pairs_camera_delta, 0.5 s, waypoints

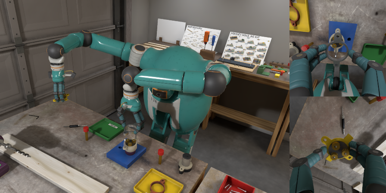R -425 -2 1173, -4 89 45, 13 45 -88, 50, tips 0 -34 145, 12 33 147, -12 34 146. L -61 129 977, -4 89 45, -84 -27 47, 50, tips 0 34 145, 12 -34 147, -12 -34 146. Base. Camera 721, 4 -89 -45

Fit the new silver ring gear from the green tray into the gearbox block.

R: position x=+0 y=+0 z=+0 grip=-15 thumb thumb_x=+0 thumb_y=+8 thumb_z=-2 index index_x=+0 index_y=-7 index_z=-1 middle middle_x=+0 middle_y=-7 middle_z=-1 | L: position x=+1 y=+12 z=+2 rotation rx=+0.0 ry=+1.9 rz=+1.1 grip=-14 thumb thumb_x=+0 thumb_y=-16 thumb_z=-4 index index_x=+0 index_y=+13 index_z=-2 middle middle_x=+0 middle_y=+13 middle_z=-2 | base forward=+0 left=+0 turn_left=+0.0
